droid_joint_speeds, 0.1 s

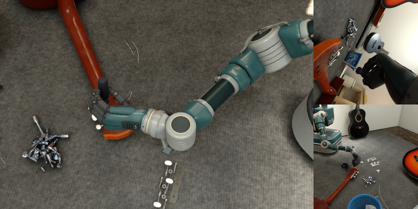R joints 25 30 -23 72 134 69 -172, 600 -491 162, -12 -97 -20, 99 -13 2, 19, tips 4 28 123, 21 61 125, 4 63 126, -13 62 123, -27 63 109. Torso joints 9. Camera 823 -87 1004, -34 -33 -88, -80 60 8

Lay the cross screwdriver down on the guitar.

[0.84, -0.53, 0.05, -1.37, -0.34, 0.60, 0.23, 0.96, 0.000, 0.000, 0.000, 0.000, 0.000, 0.000, 0.000, 0.000, 0.000, 0.000, 0.000, 0.000, 0.000, 0.000, 0.000, 0.000]
